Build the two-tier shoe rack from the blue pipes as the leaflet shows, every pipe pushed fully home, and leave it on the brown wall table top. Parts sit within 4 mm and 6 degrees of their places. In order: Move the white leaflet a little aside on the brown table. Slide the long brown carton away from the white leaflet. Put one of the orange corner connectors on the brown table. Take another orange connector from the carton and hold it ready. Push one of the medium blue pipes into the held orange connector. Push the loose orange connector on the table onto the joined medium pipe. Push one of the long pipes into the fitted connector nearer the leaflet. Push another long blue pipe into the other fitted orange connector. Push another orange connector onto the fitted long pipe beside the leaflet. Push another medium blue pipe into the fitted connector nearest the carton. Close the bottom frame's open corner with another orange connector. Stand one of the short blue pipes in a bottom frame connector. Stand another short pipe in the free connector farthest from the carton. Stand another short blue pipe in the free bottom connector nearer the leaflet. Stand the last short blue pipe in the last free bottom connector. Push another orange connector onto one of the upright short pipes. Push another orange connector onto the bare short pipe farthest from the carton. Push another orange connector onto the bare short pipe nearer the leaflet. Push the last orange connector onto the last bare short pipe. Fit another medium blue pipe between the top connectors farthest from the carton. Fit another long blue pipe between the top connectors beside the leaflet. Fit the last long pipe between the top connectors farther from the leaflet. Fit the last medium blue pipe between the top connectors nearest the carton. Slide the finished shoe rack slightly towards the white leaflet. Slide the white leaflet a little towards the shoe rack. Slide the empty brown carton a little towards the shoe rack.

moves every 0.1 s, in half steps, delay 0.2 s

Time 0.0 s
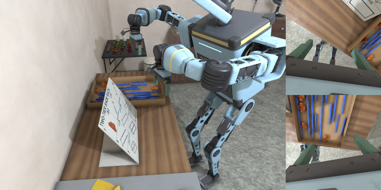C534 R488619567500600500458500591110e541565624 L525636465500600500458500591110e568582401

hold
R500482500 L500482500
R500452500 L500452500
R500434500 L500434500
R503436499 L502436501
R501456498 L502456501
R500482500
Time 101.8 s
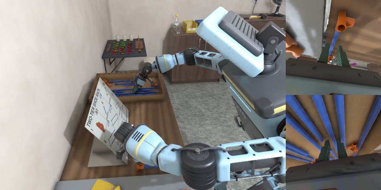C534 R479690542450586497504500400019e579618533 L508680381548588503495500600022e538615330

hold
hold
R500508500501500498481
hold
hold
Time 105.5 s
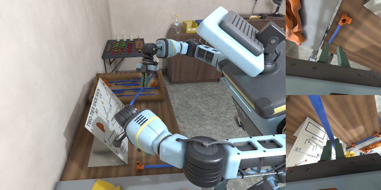C534 R499641476485590458593498463011e574604532 L502662380529596501463510593022e538599323

R483558427493476506500 L464522494493446534500
R488584453495486502500 L475544497498464523500
R493596478497494501500e488534487 L488560498498482512500
R498602495e500530496 L497562501
R500602500 L499550502
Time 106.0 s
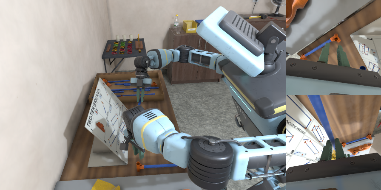C534 R494657456493587451599499484011e564612524 L493669379501600500426501567022e539598319

R500594500 L500528500
R500582500 L500508500
R501568503
R501552503
R500528500
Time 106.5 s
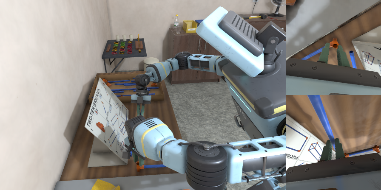C534 R494682456493587450599499484011e564621522 L493678379500600500425500566022e538602320

R500508500 L501500498
R500500500
hold
L499502502
L494514504502500501500
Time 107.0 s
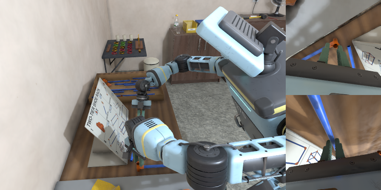C534 R494687456493587450599500484011e564623522 L493678379500600499425500566022e538602320

R502500501 L492528505
R518500498 L492530503
R533500498 L497524503500498500500
R536502497497500501500 L499512502
R531502497 L500504500
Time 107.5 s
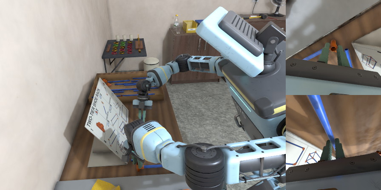C534 R497687456493587450599500484011e565622522 L491683380500600500425500566022e538605322

R520502497
hold
hold
L500498500500500500478
hold
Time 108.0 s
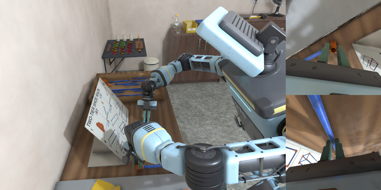C534 R502688455492586450599500484011e569622526 L492684380500600500425500566022e538606322

hold
hold
hold
hold
R500500494 L500500500500498500500
R501498487 L500500500500496500500
